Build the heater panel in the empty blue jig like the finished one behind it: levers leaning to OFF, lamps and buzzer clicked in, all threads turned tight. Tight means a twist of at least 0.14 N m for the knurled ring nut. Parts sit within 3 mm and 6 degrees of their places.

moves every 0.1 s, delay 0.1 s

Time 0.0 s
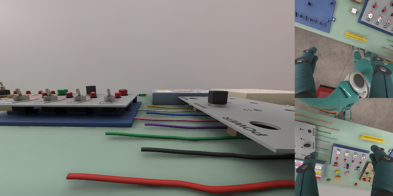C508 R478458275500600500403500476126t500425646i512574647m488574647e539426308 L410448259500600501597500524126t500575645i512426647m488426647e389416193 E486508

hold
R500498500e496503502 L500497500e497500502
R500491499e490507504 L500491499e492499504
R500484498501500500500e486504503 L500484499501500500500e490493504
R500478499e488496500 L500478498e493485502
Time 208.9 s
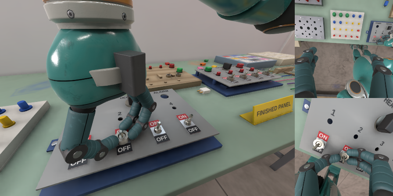C533 R489537276500600500568500573012t500484629i512514631m488513631e556491306 L408447250500600501595500530126t500575645i512426647m488426647e396408179 E482533

Rt500498500i500502500m500502500
Rt500497500i500504500m500503500
Rm500503500
Rm500503500
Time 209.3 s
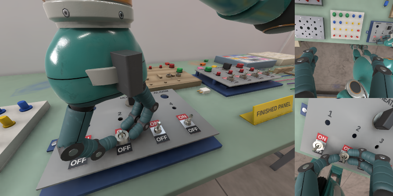C533 R489537276500600500570500571019t500481629i512517631m488517631e556490306 L409448250500600501595500530126t500575645i512426647m488426647e396408179 E482533

hold
hold
R500500500500491500500
R500500500500478500500
R501499500500463500500
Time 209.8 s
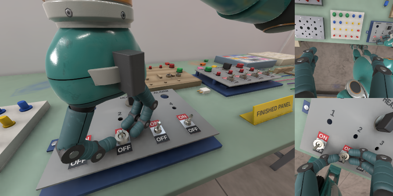C533 R489537275500600500558500582020t500481629i512518631m488518631e556490307 L409448250500600501595500530126t500575645i512426647m488426647e396408179 E482533

R501499500500451500500
R500500500500445500500
R501500499500443500500
R501500500500443500500
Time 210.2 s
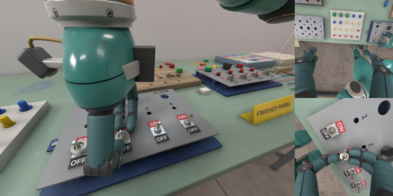C533 R490537275500600500482500598020t500481629i512518631m488518631e556486308 L408448250500600501595500530126t500575645i512426647m488426647e396408179 E482533

R501500501500443499500
R500500501500444499500
R500500501500444500500
R501500500500443500500
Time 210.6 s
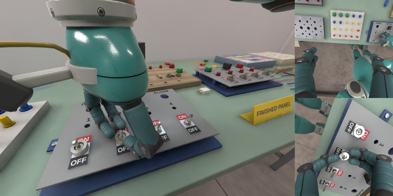C533 R490537276500600500414500552020t500481629i512518631m488518631e556482309 L408448250500600501595500530126t500575645i512426647m488426647e396408179 E482533

R500500500500442500500
R500500501500443500500
R500500501500443500500
R500499501501443500500
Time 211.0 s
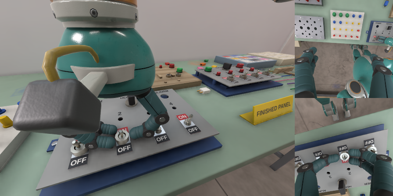C533 R490537276500600500405500468020t500481629i512518631m488518631e557478309 L408448250500600501595500530126t500575645i512426647m488426647e396408179 E482533

R499500501501443499500
R499500500500443499500
R500500500500444500500
R500500501500443500500
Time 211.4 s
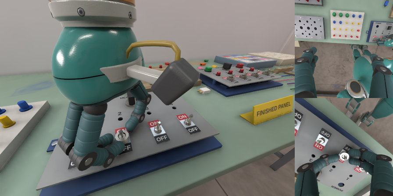C533 R490537276500600500462500407020t500481629i512518631m488518631e556475310 L408448250500600501595500530126t500575645i512426647m488426647e396408179 E482533

R499500500500442499500e498490501
R499500500500443499500
R499500500500444500500
R500500499500444500500
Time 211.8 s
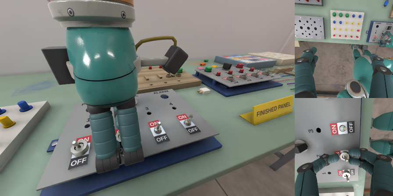C533 R490537276500600500546499411020t500481629i512518631m488518631e555472310 L408448250500600501595500530126t500575645i512426647m488426647e396408179 E482533

R500499499501444500500
R499500500501453500500
R499502500500464500500
R500501500500479500500
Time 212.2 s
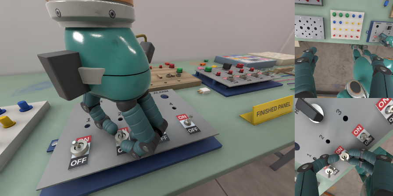C533 R489537276500600500593500462020t500481629i512518631m488518631e555470310 L408448250500600501595500530126t500575645i512426647m488426647e396408179 E482533

hold
R500500500500499500500
hold
Rt500504500i500497499m500497499
Rt500506500i500494499m500494499
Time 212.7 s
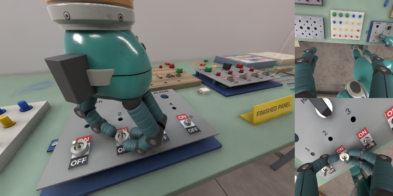C533 R489537276500600500595500468019t500482629i512518631m488518631e555470310 L409448250500600501595500530126t500575645i512426647m488426647e396408179 E482533

hold
Rt500499500i500495500m500495500
Rt500500498i500499499m500498499
Rt500510494i500493496m500492496
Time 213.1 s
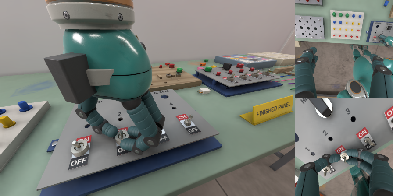C533 R489537276500600500595500468013t500483630i512513631m488514631e555470310 L409448250500600501595500530126t500575645i512426647m488426647e396408179 E482533

Rt500518488i500487492m500487491
Rt500521486i500484490m500483489
R500500500500501500500
R500500500500510500500t500521485i500482489m500482488
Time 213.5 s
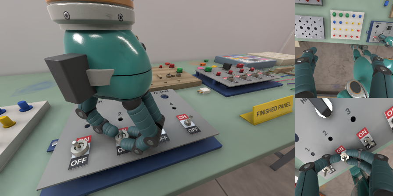C533 R489537276500600500595500468011t500485629i512513630m488514631e555470310 L409448250500600501595500530126t500575645i512426647m488426647e396408179 E482533

R500500500500523500500
R501500500500538500500
R501500500500550500500
R501500500499556500500e501503500
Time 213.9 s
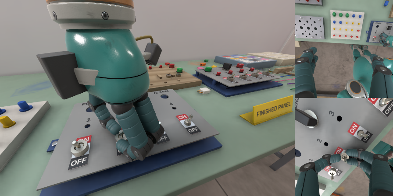C533 R490537276500600500565500424011t500485629i512513631m488514631e555472310 L408448250500600501595500530126t500575645i512426647m488426647e396408179 E482533

R501500500499558501500
R501500500500557500500
R501500500500557500500
R501500500500558500500
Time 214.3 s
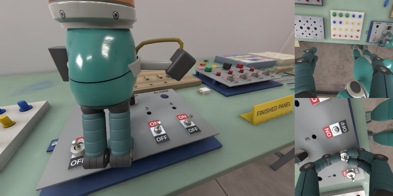C533 R490537276500600500484500401011t500485629i512513631m488514631e556474310 L408447250500600501595500530126t500575645i512426647m488426647e396408179 E482533

R501500500500557501500
R501500500500548500500
R501500500500535500500
R500500500500529500500
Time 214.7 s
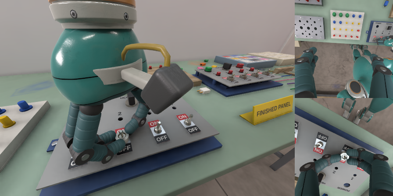C533 R490537276500600500424500436011t500486629i512513631m488514631e556477310 L408448250500600501595500530126t500575645i512426647m488426647e396408179 E482533

R500500500500528501500
R500500500500528501500
R500500500500528500500e501501500
R500500500500528500500
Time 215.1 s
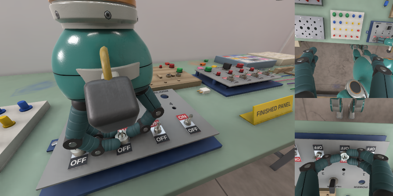C533 R490537276500600500404500472011t500486629i512513631m488514631e556478309 L408447250500600501595500530126t500575645i512426647m488426647e396408179 E482533

R500500500500528500500
R500500500500528500500
R500500500500527501500
R501500501500522501500
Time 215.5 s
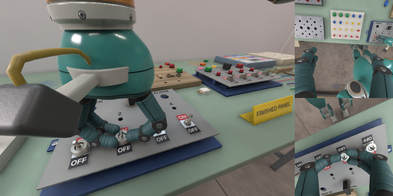C533 R490537275500600500401500513010t500486629i512512631m488514631e556480309 L408448250500600501595500530126t500575645i512426647m488426647e396408179 E482533

R501500501500515500500
R501500501500510500500t500520486m500480487
R500500501500509500500
R500500500500499500500
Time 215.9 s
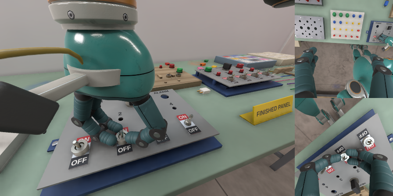C533 R490537275500600500405500531010t500486629i512512631m488515631e556481309 L409448250500600501595500530126t500575645i512426647m488426647e396408179 E482533

hold
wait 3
R500500500500500500500t500517489i500485490m500483489
Rt500508496i500493496m500492496
Rt500499500i500501500m500501500
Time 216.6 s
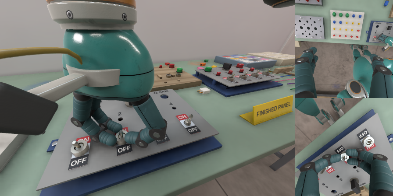C533 R490537275500600500404500527011t500486629i512512631m488514631e556481309 L409448250500600501595500530126t500575645i512426647m488426647e396408179 E482533

Rt500498500i500502500m500502500
Rt500496500i500504500m500504500
Rt500496500i500504500m500504500
hold
Ri500503500m500501500
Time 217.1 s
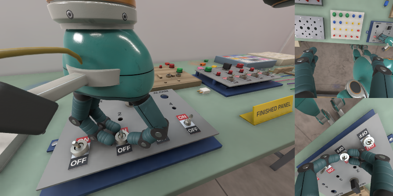C533 R490537275500600500404500527020t500481629i512517631m488519631e556481309 L408448250500600501595500530126t500575645i512426647m488426647e396408179 E482533

Rm500499499
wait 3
R500495500
R500489500
R500481500
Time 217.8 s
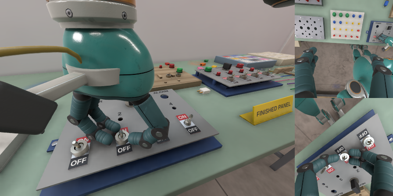C533 R490536275500600500404500527020t500481629i512518631m488518630e556480309 L409448250500600501595500530126t500575645i512426647m488426647e396408179 E482533

R501473501
R503468505500496500500
R506468511500491500500t500498500i500502500m500502500
R511474521500483500500
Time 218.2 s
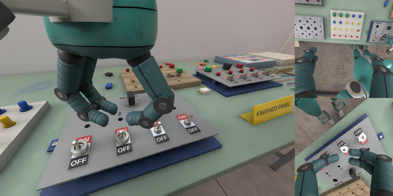C533 R491524277500600500403500523020t500481629i512518631m488518630e558472310 L408448250500600501595500530126t500575645i512426647m488426647e396408179 E482533

R516483532500474499500
R522492541500466499500
R525497548500461500500
R526499550500459500500
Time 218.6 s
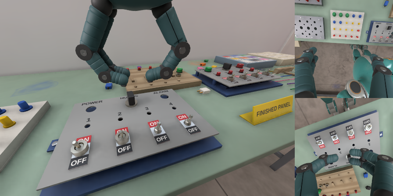C533 R499517292500600500402500481024t500479629i512520631m488520631e572468309 L408448250500600501595500530126t500575645i512426647m488426647e396408179 E482533

R527500550501458499500
R527501550501457499500
R526501550501457500500
R526500549501458500500
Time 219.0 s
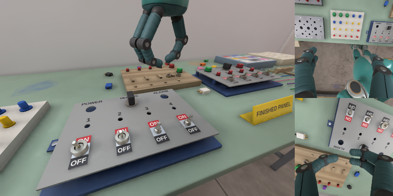C533 R510517314500600499432499426024t500479629i512520631m488520631e585468307 L408448250500600501595500530126t500575645i512426647m488426647e396408179 E482533

R526500549501458499500
R526500550501458499500
R526501550500458499500
R525503546500460500500
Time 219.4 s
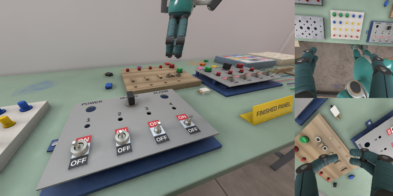C533 R522517336500600499489499401024t500479629i512520631m488520631e588467305 L408448250500600501595500530126t500575645i512426647m488426647e396408179 E482533

R521508539501465500500
R516515530501473500500
R510523519501483499500
R505527510501491499500e499508500
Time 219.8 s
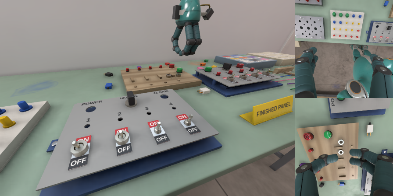C533 R530522352500600499534499406024t500479629i512520631m488520631e587470306 L409448250500600501595500530126t500575645i512426647m488426647e396408179 E482533

R501527503501496500500
R500522500
R500515500
R500508500
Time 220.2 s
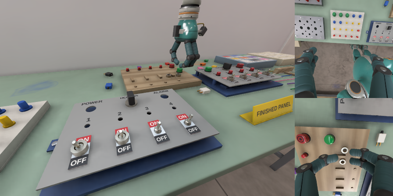C533 R531533353500600500539500408024t500479629i512520631m488520631e587473305 L409448250500600501595500530126t500575645i512426647m488426647e396408179 E482533

hold
hold
hold
R500504500
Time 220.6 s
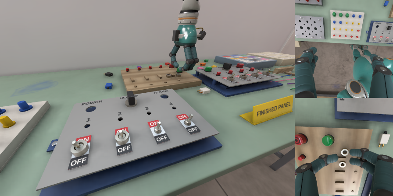C533 R531534353500600500539500408024t500479629i512520631m488520631e588474305 L409448250500600501595500530126t500575645i512426647m488426647e396408179 E482533

R499509500
R499514500
R499515500
R500512499
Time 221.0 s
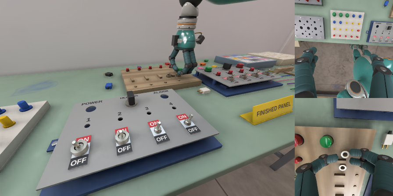C533 R530539353500600500539500408024t500479629i512520631m488520631e587477305 L408448250500600501595500530126t500575645i512426647m488426647e396408179 E482533

R500506500
R500502500
hold
hold
Rt500505500i500495500m500496500
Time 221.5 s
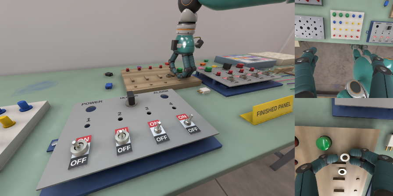C533 R531541353500600500539500408024t500479629i512520631m488520631e587477305 L409448250500600501595500530126t500575645i512426647m488426647e396408179 E482533

Rt500506500m500495500
Ri500495500m500495500
Rt500503500i500495500m500495500
Rt500502500i500495500m500495500
